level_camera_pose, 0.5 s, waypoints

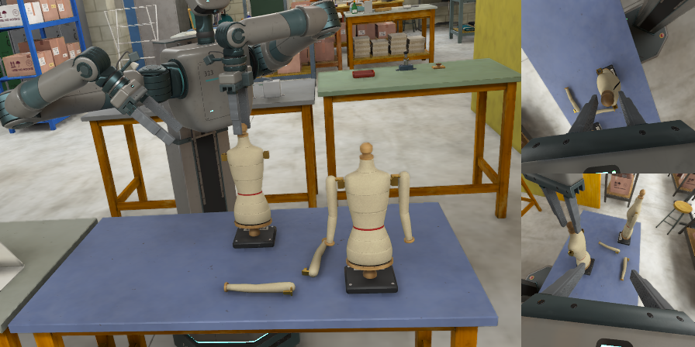R -265 347 1261, 66 75 -1, -2 0 -100, 108. L -94 391 1405, -1 100 0, 37 0 93, 49. Base. Camera 759, -4 36 93, 99 10 0
R434587565566575499498500400108 L476598601499600500537500593049 B500500500

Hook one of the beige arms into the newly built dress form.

R451614552546589498496500400068 L486576610496600501526501596049
